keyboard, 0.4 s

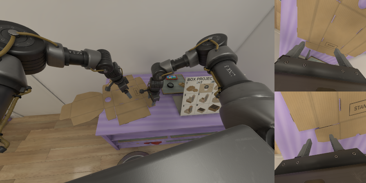R 109 598 408, -2 100 6, -33 -6 94, 60. L -72 496 417, 30 95 10, -45 5 89, 100. Base. Head -15 50. Camera 669, 0 77 64, 100 0 0

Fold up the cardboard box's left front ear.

R> a1 f24 L> d29 f96 w7 i3 e6 l1
